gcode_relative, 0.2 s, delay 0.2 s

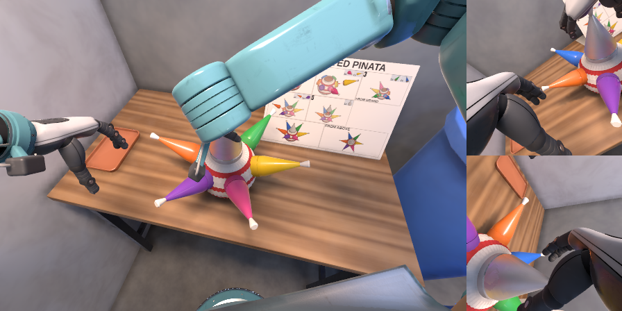R 462 -47 257, 32 -46 -83, 81 58 0, 86, tips 15 -5 124, 21 97 126, 4 95 126. L 410 179 250, -4 -12 -99, -94 34 0, 89, tips 15 5 125, 21 -98 126, 4 -99 126. Base. Camera 136 -15 571, 60 -12 -79, -20 -98 0

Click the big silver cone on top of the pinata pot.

T1 G91 G1 X-21.7 Y-4.4 Z24.2 A0.0 B0.0 C0.0 S96.0
T1 M100 (index) 0.0 1.6 -0.2
